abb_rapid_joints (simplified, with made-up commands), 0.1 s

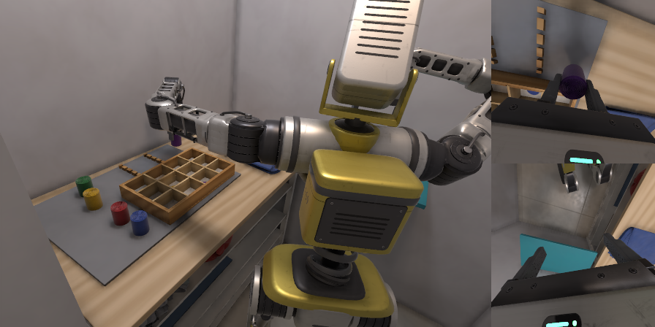R joints 127 46 -92 121 -55 97 -103, 308 -147 302, 0 0 -100, 0 100 0, 110. L joints 82 62 -79 53 -95 91 54, 485 547 109, 0 0 -100, 90 -44 0, 44. Torso joints 377. Base. Camera -481 190 582, 86 5 -51, 10 -99 7
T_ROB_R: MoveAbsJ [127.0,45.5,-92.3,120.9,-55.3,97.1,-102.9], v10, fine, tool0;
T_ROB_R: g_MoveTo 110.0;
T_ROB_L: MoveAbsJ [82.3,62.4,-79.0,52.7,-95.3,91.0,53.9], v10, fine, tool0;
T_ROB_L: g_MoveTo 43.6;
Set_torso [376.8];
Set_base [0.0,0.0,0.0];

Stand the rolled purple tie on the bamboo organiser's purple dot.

T_ROB_R: MoveAbsJ [127.1,45.5,-92.3,121.0,-55.2,97.1,-102.8], v10, fine, tool0;
T_ROB_L: MoveAbsJ [83.8,69.0,-77.9,66.7,-94.5,94.9,61.3], v600, fine, tool0;
T_ROB_L: g_MoveTo 35.7;
